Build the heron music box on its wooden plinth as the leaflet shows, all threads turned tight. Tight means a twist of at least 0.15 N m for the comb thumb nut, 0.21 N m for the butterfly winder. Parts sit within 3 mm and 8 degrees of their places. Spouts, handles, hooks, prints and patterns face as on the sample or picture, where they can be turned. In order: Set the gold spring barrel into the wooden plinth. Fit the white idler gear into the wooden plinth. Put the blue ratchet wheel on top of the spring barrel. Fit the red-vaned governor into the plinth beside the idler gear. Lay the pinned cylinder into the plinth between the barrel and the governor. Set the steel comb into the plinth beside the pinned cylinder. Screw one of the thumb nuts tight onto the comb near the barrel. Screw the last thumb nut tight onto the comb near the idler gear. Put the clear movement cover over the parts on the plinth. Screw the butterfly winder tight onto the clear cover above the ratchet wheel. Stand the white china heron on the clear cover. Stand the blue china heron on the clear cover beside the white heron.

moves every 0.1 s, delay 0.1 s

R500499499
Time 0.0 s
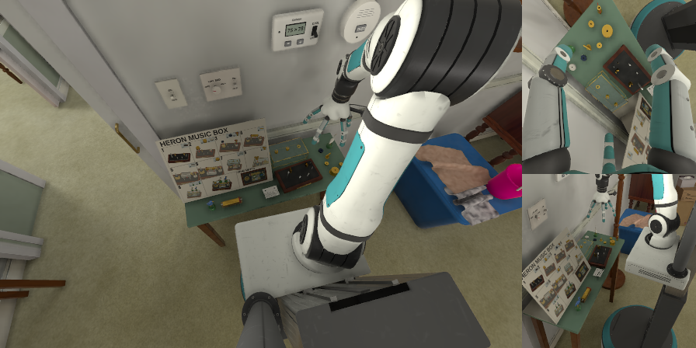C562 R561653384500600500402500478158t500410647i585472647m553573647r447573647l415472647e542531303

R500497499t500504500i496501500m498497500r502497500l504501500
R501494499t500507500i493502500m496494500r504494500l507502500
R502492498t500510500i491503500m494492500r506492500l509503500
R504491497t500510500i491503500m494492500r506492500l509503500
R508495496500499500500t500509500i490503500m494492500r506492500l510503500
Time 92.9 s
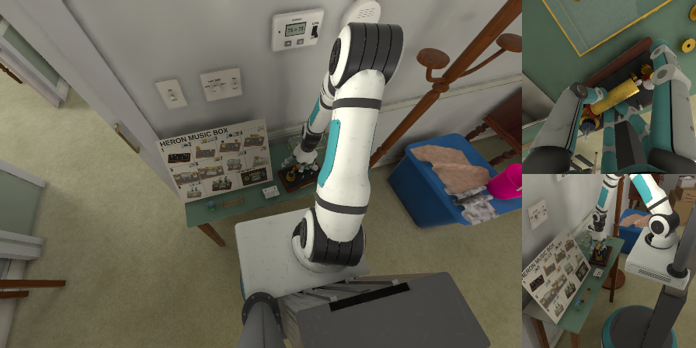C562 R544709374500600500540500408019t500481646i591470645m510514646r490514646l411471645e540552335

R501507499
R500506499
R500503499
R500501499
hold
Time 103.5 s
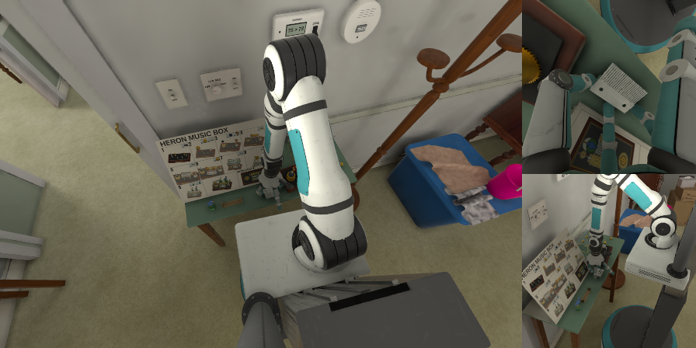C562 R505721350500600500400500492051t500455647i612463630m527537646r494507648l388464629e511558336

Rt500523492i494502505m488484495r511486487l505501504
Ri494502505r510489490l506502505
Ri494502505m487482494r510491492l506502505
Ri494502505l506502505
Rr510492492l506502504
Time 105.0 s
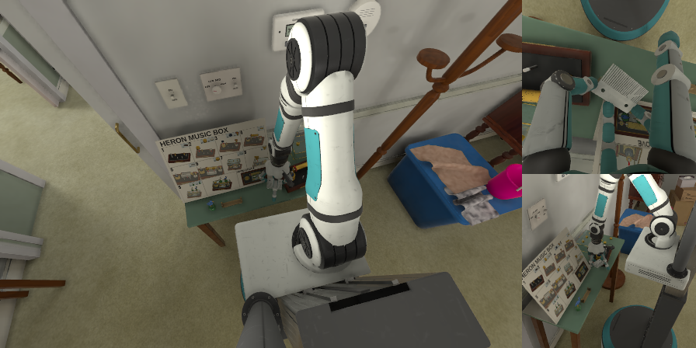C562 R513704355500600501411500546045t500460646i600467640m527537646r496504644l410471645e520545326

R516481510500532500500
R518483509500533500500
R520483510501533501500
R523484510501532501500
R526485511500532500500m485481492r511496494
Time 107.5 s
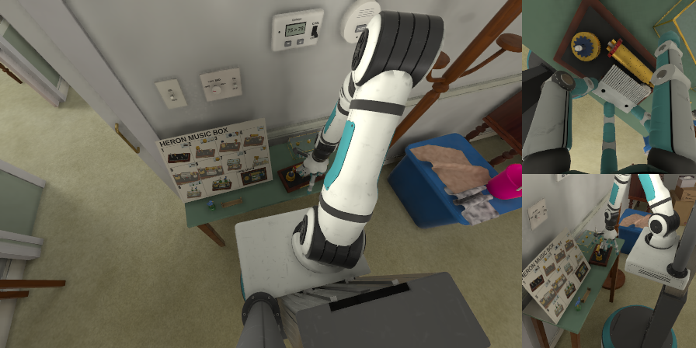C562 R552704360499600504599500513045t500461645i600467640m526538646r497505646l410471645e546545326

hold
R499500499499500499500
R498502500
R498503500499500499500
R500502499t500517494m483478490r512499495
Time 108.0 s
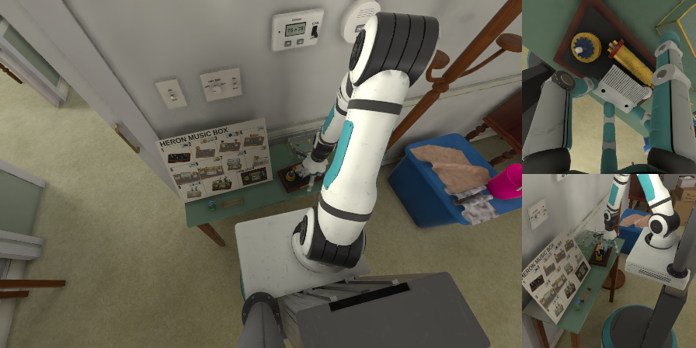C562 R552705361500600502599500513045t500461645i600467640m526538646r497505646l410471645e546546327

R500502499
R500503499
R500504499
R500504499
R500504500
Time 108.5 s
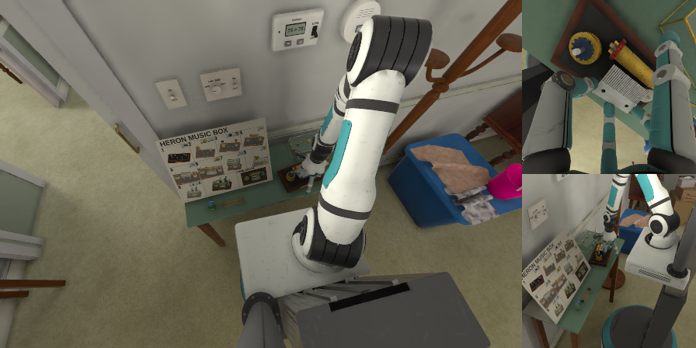C562 R552708360501600502599499513045t500461646i600467640m526538646r497505646l410471645e546547330

R501506500
R501509499
R500511498
R500508499
R500504499m483478489
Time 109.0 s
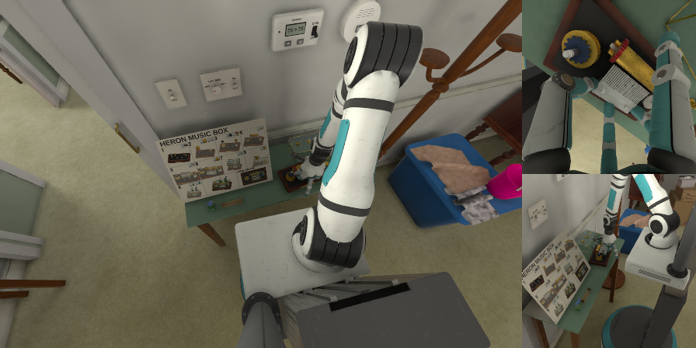C562 R552713360501600502599499513045t500461646i600467640m526538646r497505645l410471645e546551333

hold
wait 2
R501500500t500513496m486483493r509499497
Rt500504499m495494498r503500499
R500500499t500499500m500501500r500501500
Rr500501500
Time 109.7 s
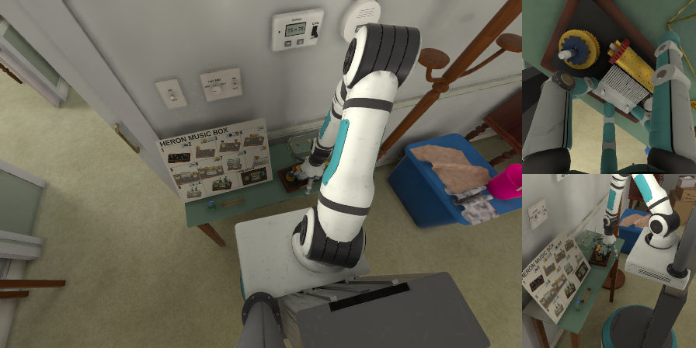C562 R552714361500600502599499513045t500460646i600467640m526538646r496505646l410471645e547552335

Rt500499500m501500500r500501500
Rr500501500
Rt500497500m502502500r498503500
Rt500492500i504499497m504505500r494509500l492497496
Rt500489500i507498495m507508500r490514500l487495492
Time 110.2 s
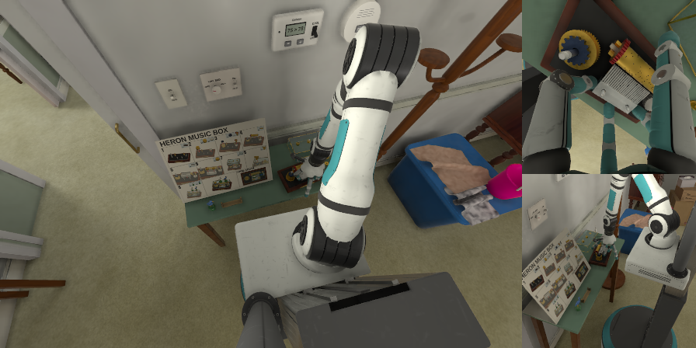C562 R552714360501600502599499513050t500458646i600467640m528541646r495507646l410471645e547552335

Rt500493501m505505501r489514501l487496492
Ri506498495m502502500r490513501l489496492
Rt500501500m500499500r492511501l489496491
Rt500502500m499498500r493510500l491497492
R501497499t500503500i504499497m499497500r493510500l493498494
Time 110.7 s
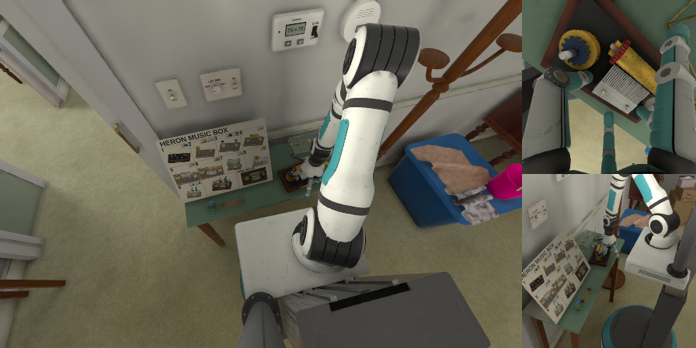C562 R552714360501600502599499513077t500449647i607465635m533546646r481526646l393465634e547552335

R500496499t500503500m498497500r493510500
R500497499t500503500i504499496m498497500
Rt500503500i504499496
Rm498498500
Rm498497500
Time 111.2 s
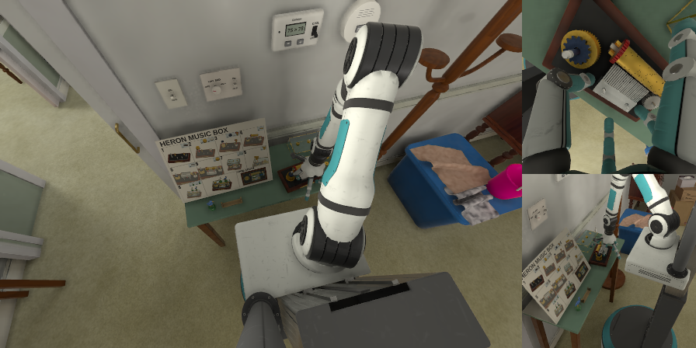C562 R552713360501600502599499513081t500453647i611464631m531543646r474536646l387463629e547552334

R500498500m498497500
R500493500m498497500
R501487499m498497500
R503482500
R506480503499500500500m498498500
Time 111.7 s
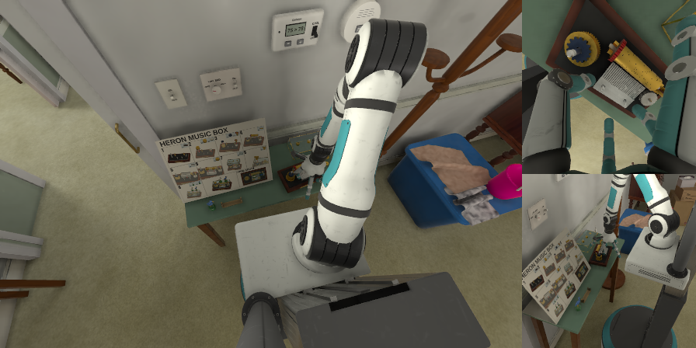C562 R552709360501600502599499513077t500454647i613464629m528539646r473537646l387463629e546549332

R515481512
R524484520
R527489522499500500500
R524493520
R518496514
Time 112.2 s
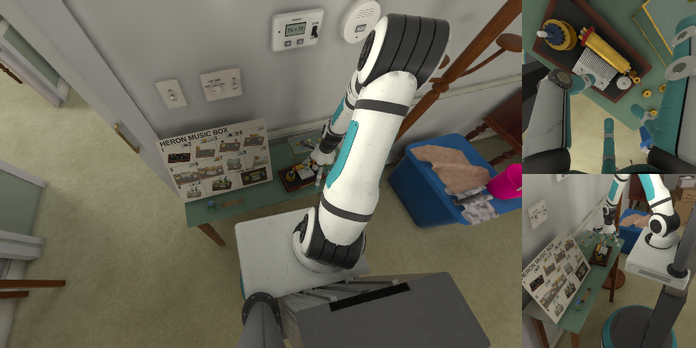C562 R562701369500600501599499513076t500454647i613464629m527538646r473537646l387463629e549546327

R512497509500500501500
R507498505
R504498503500500500500
R502499501
R501499500
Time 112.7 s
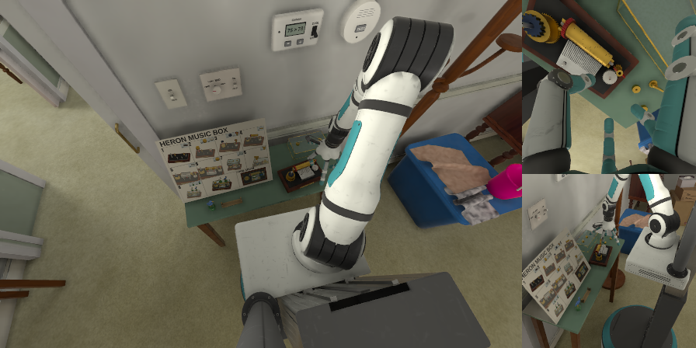C562 R567700374500600500599500513076t500454647i613464629m527538646r473537646l387463629e552547328

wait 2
Rt500498501i499500501m501501501r499502501l501500501
Rt500487503i493502506m507510503r492510503l507502506
Rt500471503i483505512m517522503r483523503l517506512
Rt500465500i476508515m522530500r478530500l524508515
Rt500470497i479507512m519526497r481526497l521507512
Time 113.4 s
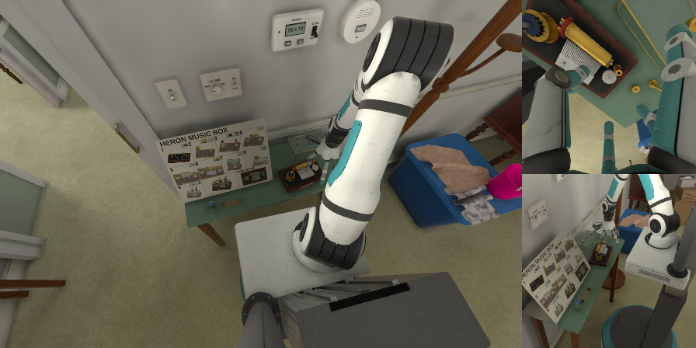C562 R567700374500600500599500513113t500434650i602467637m538552650r462552650l398467637e552547328

hold
Rt500491498
hold
Rt500499500
R500499499t500505500i498501500m499499500r501499500l502500500
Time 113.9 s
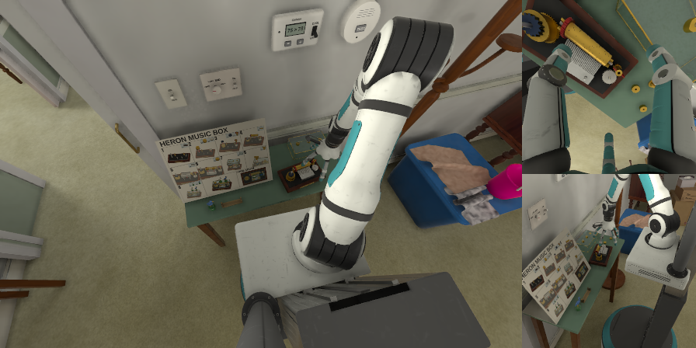C562 R567700374500600500599500513158t500409647i586472646m553572647r447572647l414472646e552547328

R500496499t500508500i494502500m497496500r503496500l505502500
R500492499t500510500i492503500m495494500r505494500l508502500
R501490500500497500500t500510500i490503500m494492500r506492500l509503500
R501490500500493500500t500508500i490503500m494492500r506492500l510503500
R502492501500487500500t500506500i490503500m494491500r506492500l510503500
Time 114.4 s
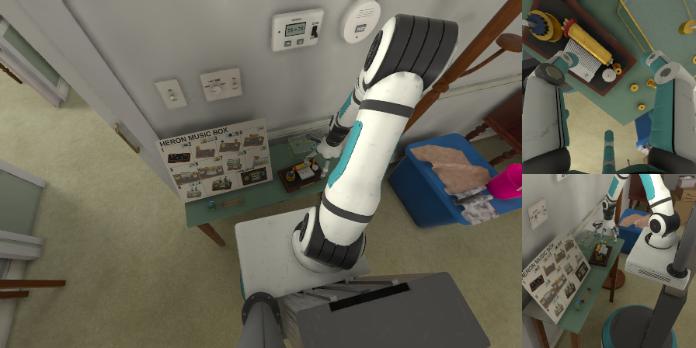C562 R567697374500600500599500516142t500422647i575476647m547565647r453564647l424475647e552546326

R504494502500482500500t500504500i490503500m494491500r506491500l510503500
R505495503500480500500t500505500i489503500m494491500r506491500l511504500
R504496503500479500500t500506500i489504500m494491500r506491500l511504500
R504498502500478500500t500507500i489504500m494491500r506491500l511504500
R504499502500478500500t500508500i489504500m493491500r507491500l511503500
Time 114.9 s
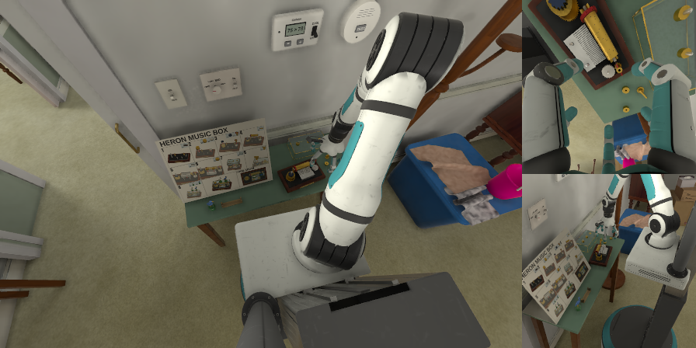C562 R569695376500600500587500549115t500431647i560481647m538551647r462551647l440481647e552545325

R505499503500478500500t500508500i489503500m493491500r507491500l511503500
R505498503500478500500t500508500i489503500m493491500r507491500l511504500
R505499502500478500500t500508500i489504500m493491500r507491500l511504500
R504500502500478500500t500509500i489504500m493490500r507491500l511504500
R504500503500478500500t500510500i489504500m493490500r507490500l512504500
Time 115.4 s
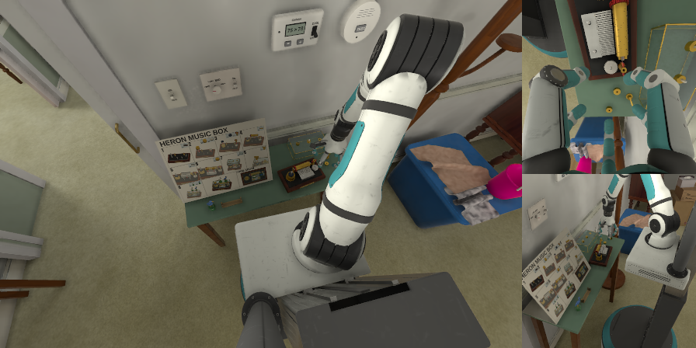C562 R571695377500600500559500581085t500443647i544486647m528538647r472538647l456486647e553546326

R504500503501478500500t500510500i488504500m493490500r507490500l512504500
R504500503501478500500t500511500i488504500m493490500r507490500l512504500
R504500503500478500500t500511500i488504500m493490500r507490500l511504500
R505500503500478500500t500511499i489503499m493490499r507490499l511504499
R505500503500478500500t500511499i495502499m496495499r504495499l506502499
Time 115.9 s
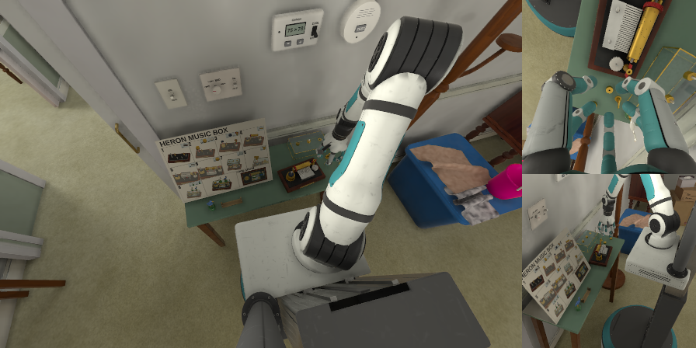C562 R574695379500600500521500598050t500460647i527491647m518524647r482524647l472491647e554547327

R504500503500478500500t500511500i495502500m496495500r504495500l506502500
R504501502500478500500t500511500r503496500
R504501502500478500500t500507500i499500500m499499500r501499500l501500500
R504501503500478500500t500505498i491503496m494492496r506492496l509503496
R505502503500479500500t500501500i499500500m499499500r501499500l501500500
